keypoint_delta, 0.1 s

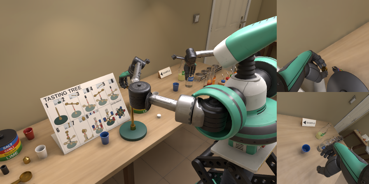R 316 606 1225, 1 100 -1, 26 0 97, 37, tips 15 21 125, 21 73 126, 4 73 126, -12 74 122, -27 75 109. L -82 611 1117, -2 100 1, 75 3 -66, 13, tips 15 -31 124, 21 -59 125, 4 -59 125, -12 -54 122, -28 -55 109. Base. Camera 1556, -1 51 86, 100 3 0

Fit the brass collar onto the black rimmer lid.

R500500500t500500500i500499500m500500500r500500500l500500500 L500500499490500510509501493t500493498i500504499m500504498r500500500 B500500500
